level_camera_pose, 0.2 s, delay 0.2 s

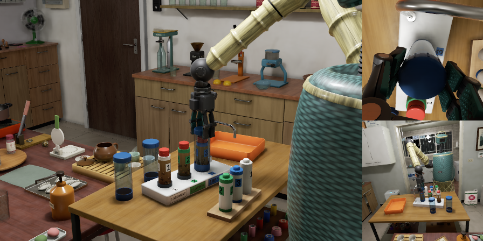R 75 532 1588, 1 100 0, 58 -1 -82, 60. Base. Camera 1616, 0 29 96, 100 1 0
R519633647501600500558499418060 B500500500

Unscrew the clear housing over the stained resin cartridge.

R519633647500600499594499467050
